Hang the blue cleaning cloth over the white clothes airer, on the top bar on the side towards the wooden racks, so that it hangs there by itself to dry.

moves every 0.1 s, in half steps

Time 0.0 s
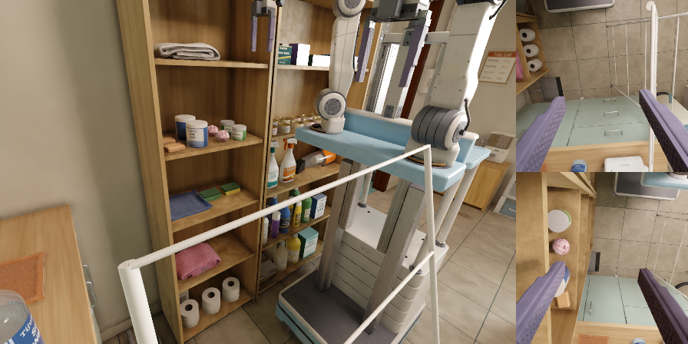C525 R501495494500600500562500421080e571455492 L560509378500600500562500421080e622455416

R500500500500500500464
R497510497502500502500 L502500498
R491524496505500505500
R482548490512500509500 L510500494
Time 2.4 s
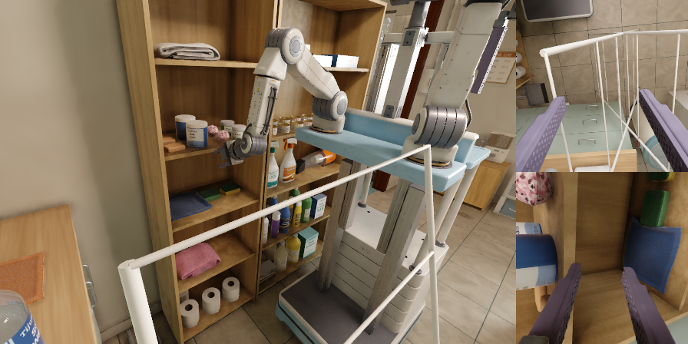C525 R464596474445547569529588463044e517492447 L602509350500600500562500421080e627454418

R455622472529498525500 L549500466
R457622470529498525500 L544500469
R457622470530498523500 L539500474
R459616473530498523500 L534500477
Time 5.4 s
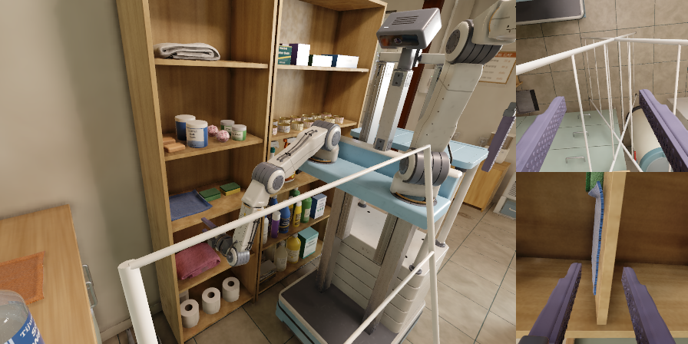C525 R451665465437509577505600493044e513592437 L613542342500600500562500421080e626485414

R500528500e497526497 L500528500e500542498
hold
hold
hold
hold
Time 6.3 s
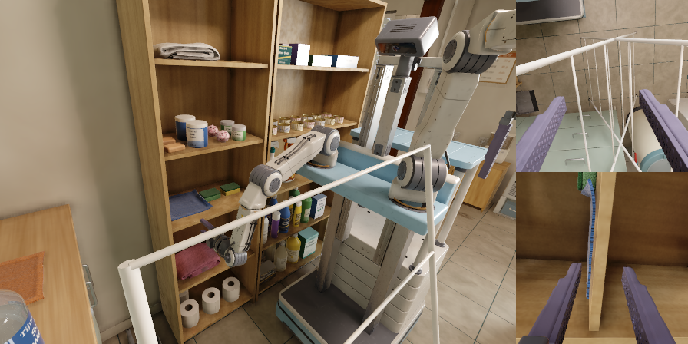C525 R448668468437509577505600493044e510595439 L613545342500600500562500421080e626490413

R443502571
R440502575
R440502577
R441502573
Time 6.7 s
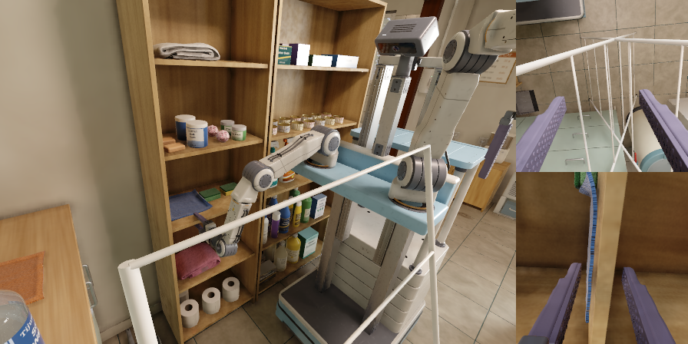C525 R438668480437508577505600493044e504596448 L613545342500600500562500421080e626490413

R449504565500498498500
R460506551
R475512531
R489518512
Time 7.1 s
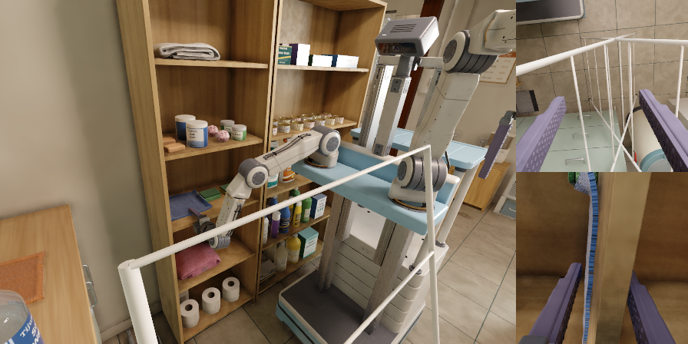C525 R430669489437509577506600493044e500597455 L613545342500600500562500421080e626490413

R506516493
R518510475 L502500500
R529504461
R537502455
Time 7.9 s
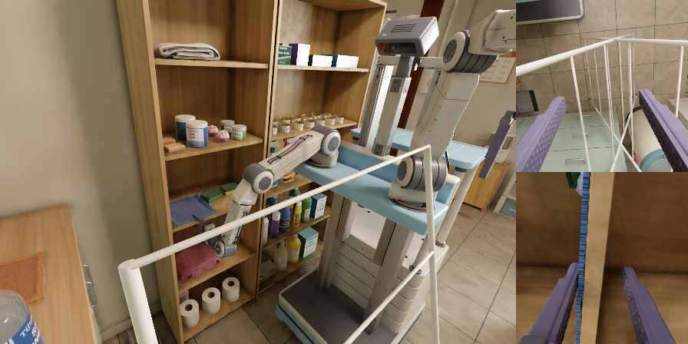C525 R439671479436509577506600494044e505599448 L613545342500600500562500421080e626490414

R537502453
R533500460
R523488472
R513476487
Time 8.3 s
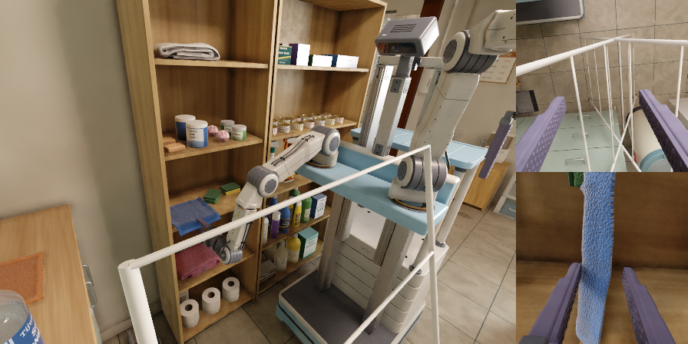C525 R444670472436509577506600494044e509598442 L613545342500600500562500421080e626490413

R503474495
hold
R500494500
R500498500500500500460
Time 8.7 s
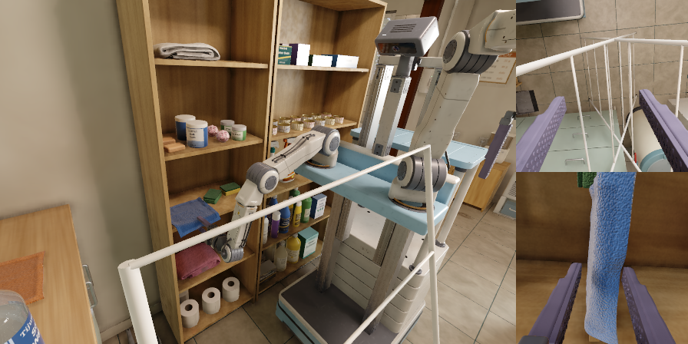C525 R445667471436509577506600493044e508595441 L613545342500600500562500421080e626490413

R500498500500500500460
R500500500500500500460
R500500500500500500495
hold
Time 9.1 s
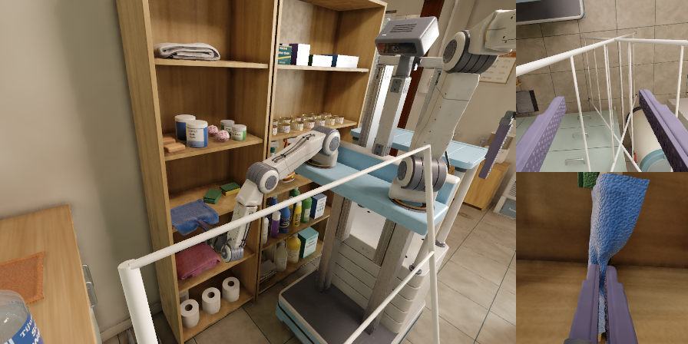C525 R445667471436509577506600493005e508594441 L613545342500600500562500421080e626490413

hold
hold
hold
R500500500500500500490
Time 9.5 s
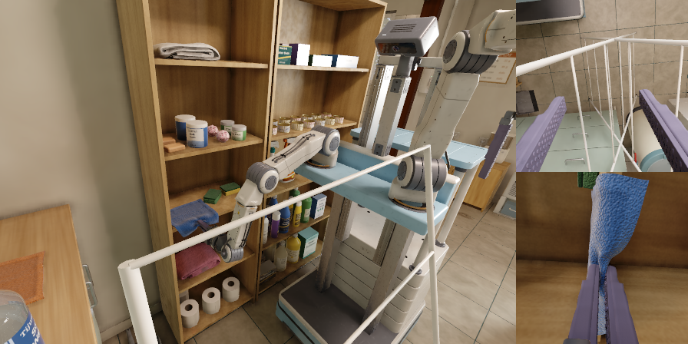C525 R445667471436509577506600493005e508594441 L613545342500600500562500421080e626490413

hold
hold
hold
hold
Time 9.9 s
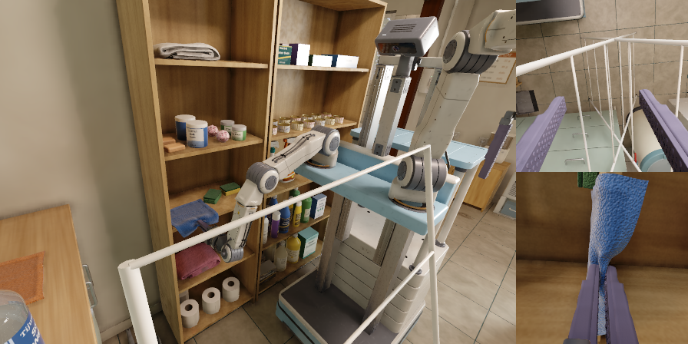C525 R445667471436509577506600493005e508594441 L613545342500600500562500421080e626490413

hold
hold
R508492490
R520482474
R537466455502502502500
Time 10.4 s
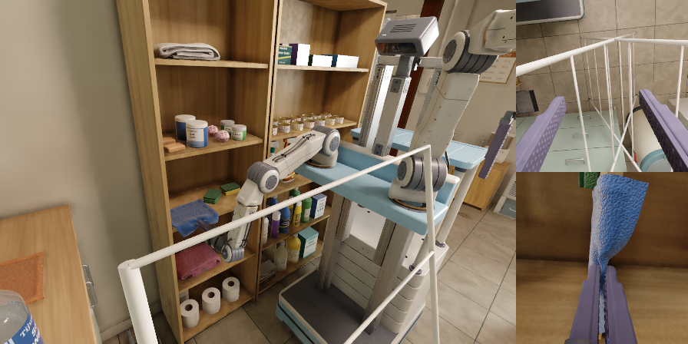C525 R446666470436509577506600493004e509593440 L613545342500600500562500421080e626490413

R548452439
R557434429505502505500
R562418422507502506500
R560412425508504508500
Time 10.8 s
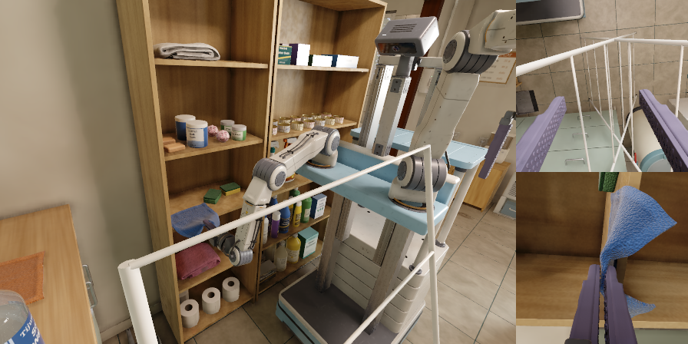C525 R454657459437506577504600495004e515586432 L613545342500600500562500421080e626490413

R553414434508504508500
R542428448507504508500
R531446462507504506500
R520468476
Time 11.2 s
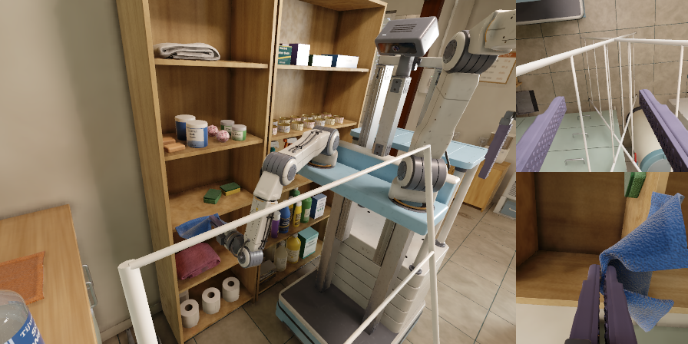C525 R462644449438501578500600499004e521578425 L613545342500600500562500421080e626490413

hold
R503494497
hold
hold
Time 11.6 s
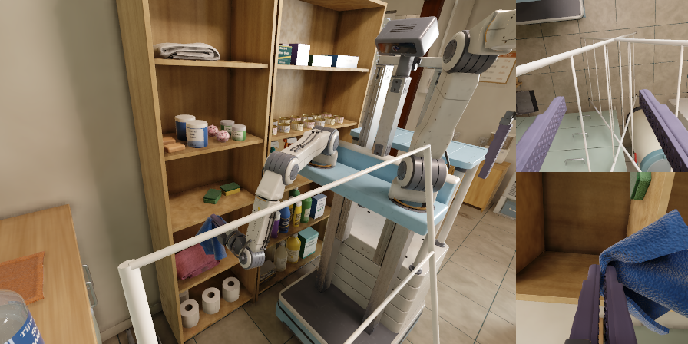C525 R463642448439500579500600500004e522577425 L613545342500600500562500421080e626490413

hold
hold
hold
hold
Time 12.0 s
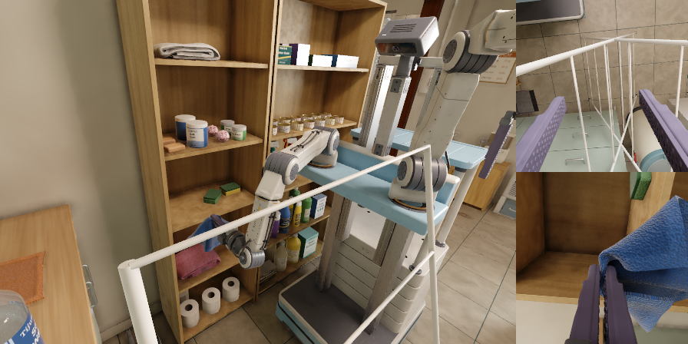C525 R463642448439500579500600500004e522577425 L613545342500600500562500421080e626490413

hold
hold
hold
hold
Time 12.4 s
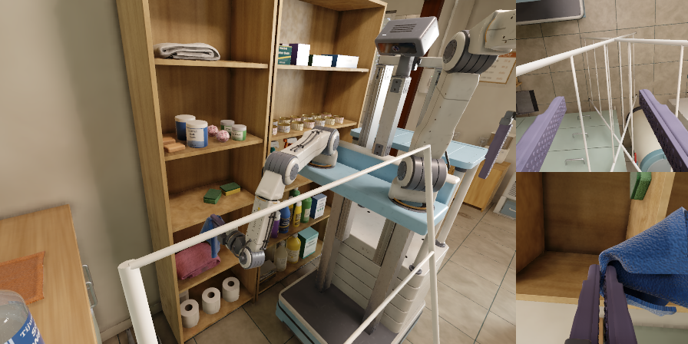C525 R463642448439500579500600500004e522577425 L613545342500600500562500421080e626490413

hold
hold
hold
hold
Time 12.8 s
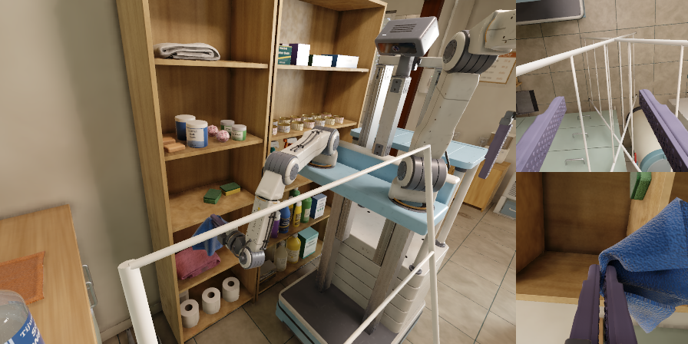C525 R463642448439500579500600500004e522577425 L613545342500600500562500421080e626490413

hold
hold
hold
hold
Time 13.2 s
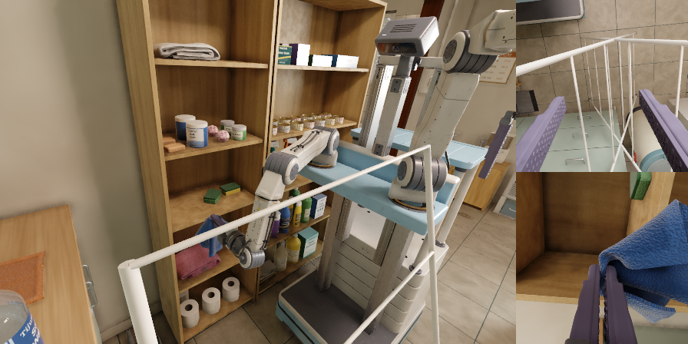C525 R463642448439500579500600500004e522577425 L613545342500600500562500421080e626490413

hold
hold
hold
hold
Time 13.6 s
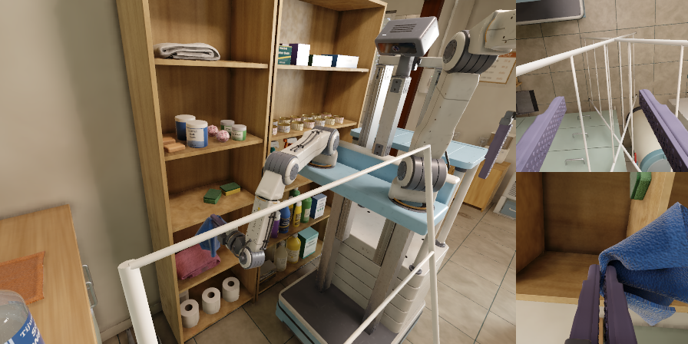C525 R463642448439500579500600500004e522577425 L613545342500600500562500421080e626490413

hold
hold
hold
hold
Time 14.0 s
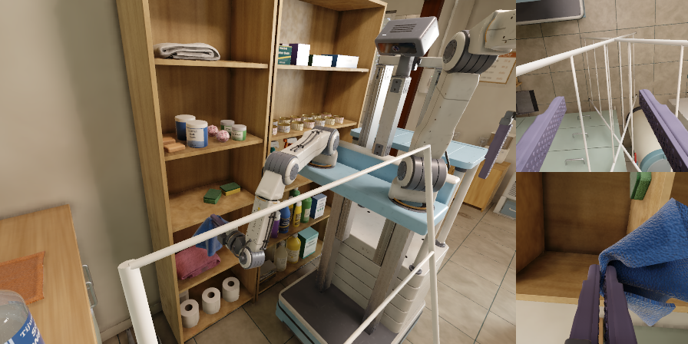C525 R463642448439500579500600500004e522577425 L613545342500600500562500421080e626490413

hold
hold
hold
hold
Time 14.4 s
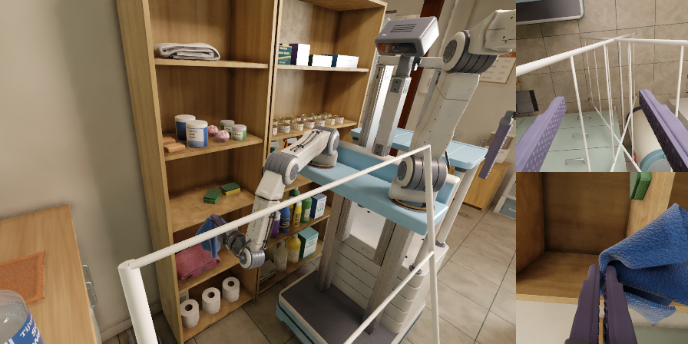C525 R463642448439500579500600500004e522577425 L613545342500600500562500421080e626490413

hold
hold
hold
hold
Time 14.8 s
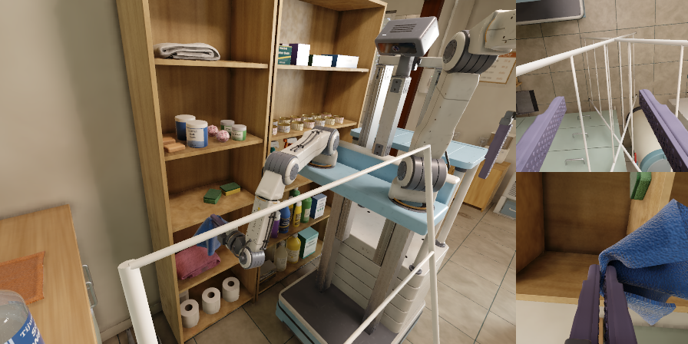C525 R463642448439500579500600500004e522577425 L613545342500600500562500421080e626490413

hold
hold
hold
hold
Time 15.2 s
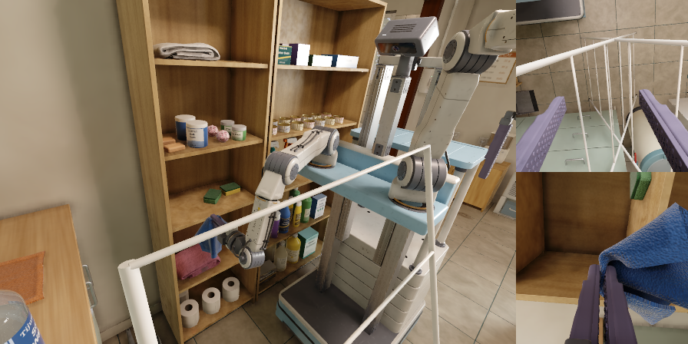C525 R463642448439500579500600500004e522577425 L613545342500600500562500421080e626490413

hold
hold
hold
hold
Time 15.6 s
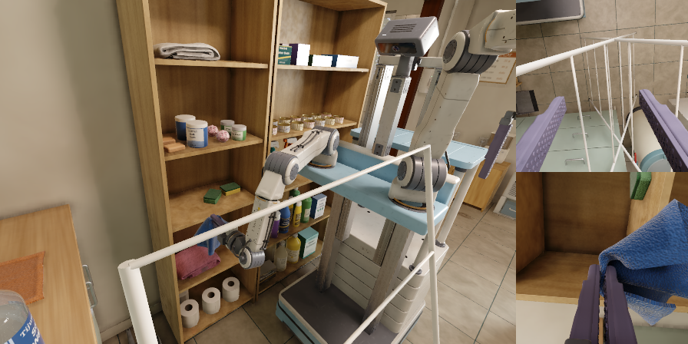C525 R463642448439500579500600500004e522577425 L613545342500600500562500421080e626490413

hold
hold
hold
hold
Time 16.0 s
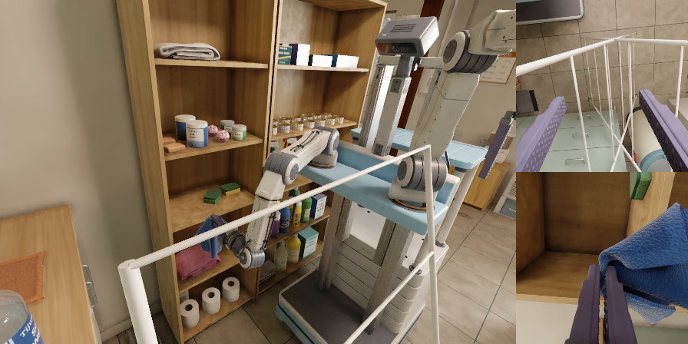C525 R463642448439500579500600500004e522577425 L613545342500600500562500421080e626490413

hold
hold
hold
hold
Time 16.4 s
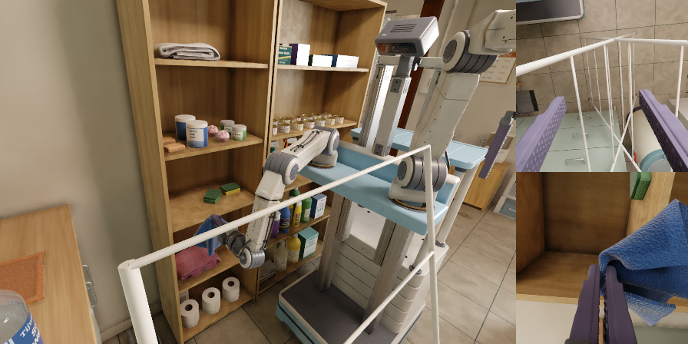C525 R463642448439500579500600500004e522577425 L613545342500600500562500421080e626490413

hold
hold
hold
hold
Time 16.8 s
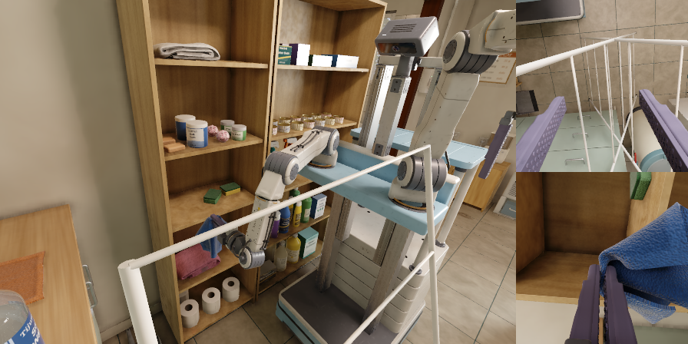C525 R463642448439500579500600500004e522577425 L613545342500600500562500421080e626490413

hold
hold
hold
hold
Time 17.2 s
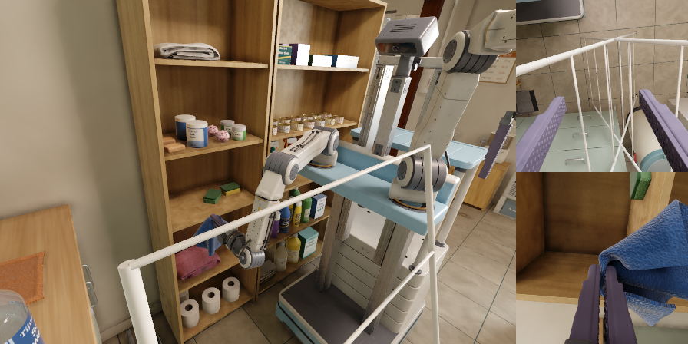C525 R463642448439500579500600500004e522577425 L613545342500600500562500421080e626490413

hold
hold
hold
hold
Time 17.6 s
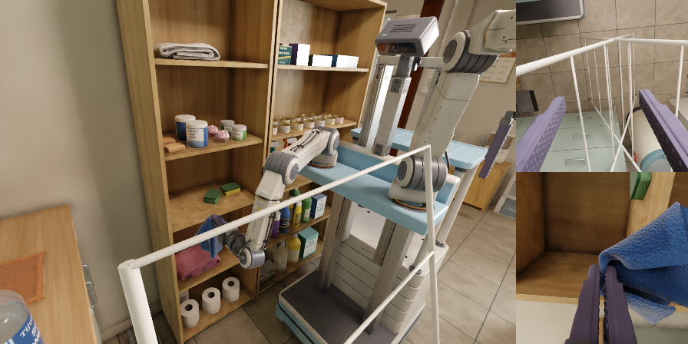C525 R463642448439500579500600500004e522577425 L613545342500600500562500421080e626490413

hold
hold
hold
hold
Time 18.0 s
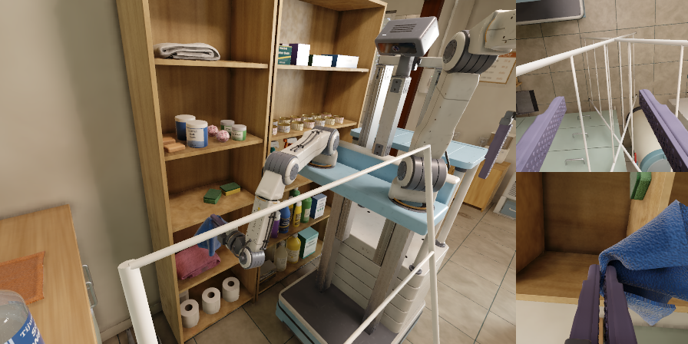C525 R463642448439500579500600500004e522577425 L613545342500600500562500421080e626490413

hold
hold
hold
hold
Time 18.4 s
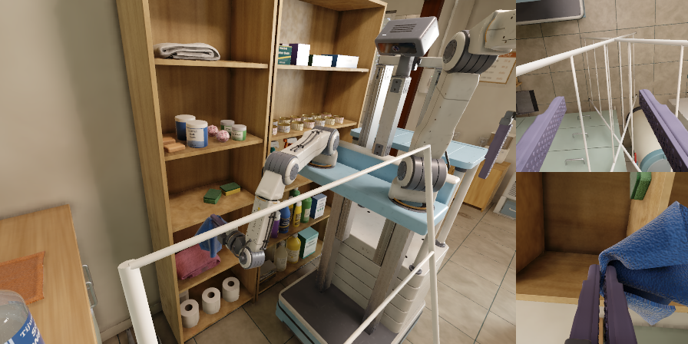C525 R463642448439500579500600500004e522577425 L613545342500600500562500421080e626490413

hold
hold
hold
hold
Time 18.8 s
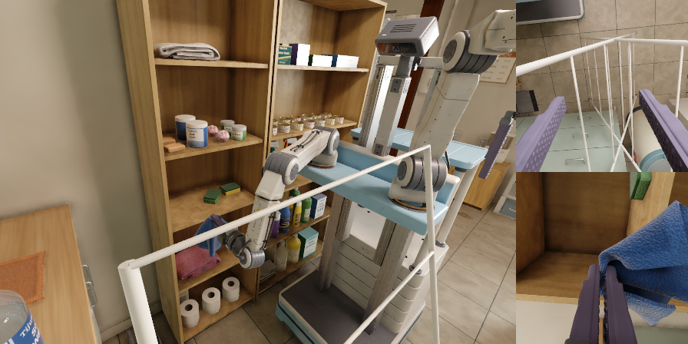C525 R463642448439500579500600500004e522577425 L613545342500600500562500421080e626490413

hold
hold
hold
hold
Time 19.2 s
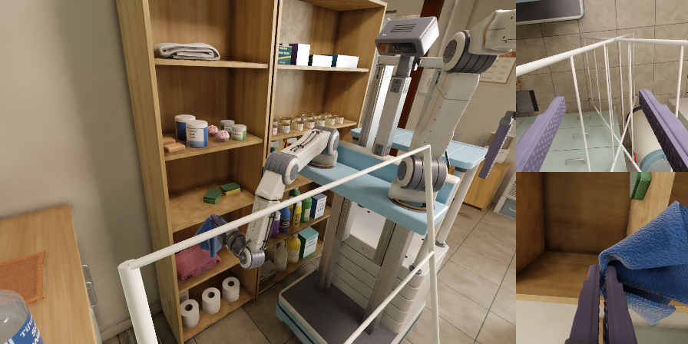C525 R463642448439500579500600500004e522577425 L613545342500600500562500421080e626490413

hold
hold
hold
hold
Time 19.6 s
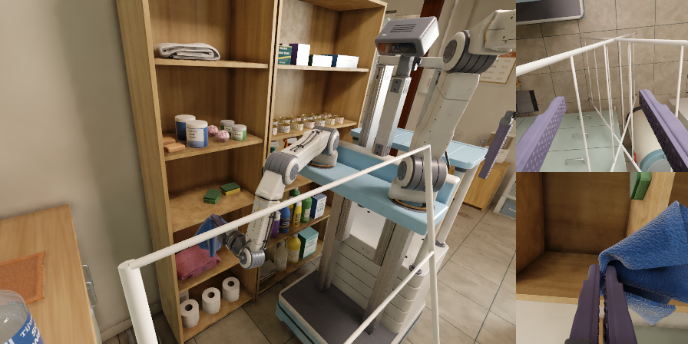C525 R463642448439500579500600500004e522577425 L613545342500600500562500421080e626490413

hold
hold
hold
hold
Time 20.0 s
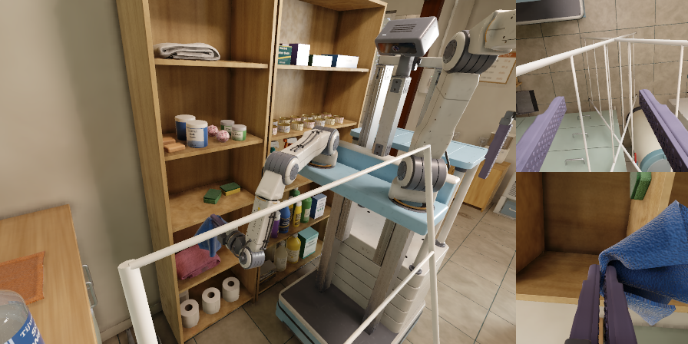C525 R463642448439500579500600500004e522577425 L613545342500600500562500421080e626490413

hold
hold
hold
hold
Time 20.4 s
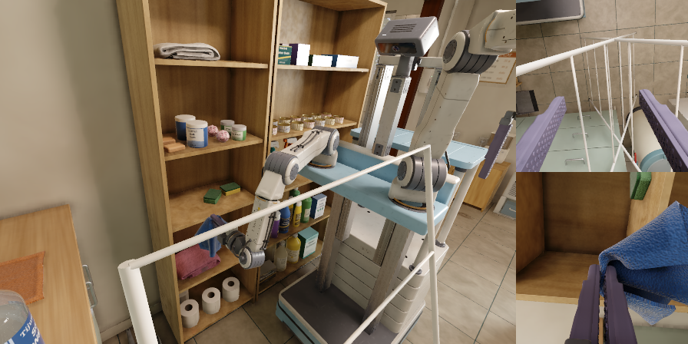C525 R463642448439500579500600500004e522577425 L613545342500600500562500421080e626490413

hold
hold
hold
hold
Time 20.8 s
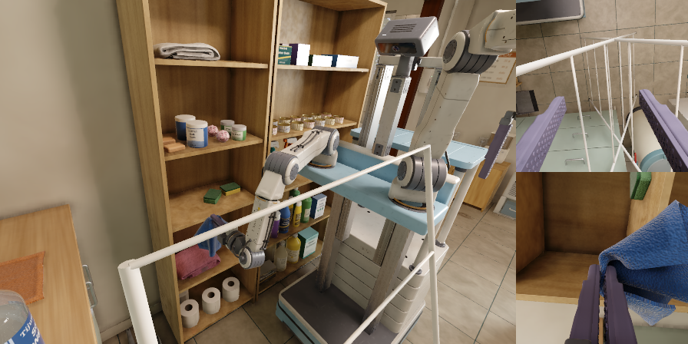C525 R463642448439500579500600500004e522577425 L613545342500600500562500421080e626490413

hold
hold
hold
hold
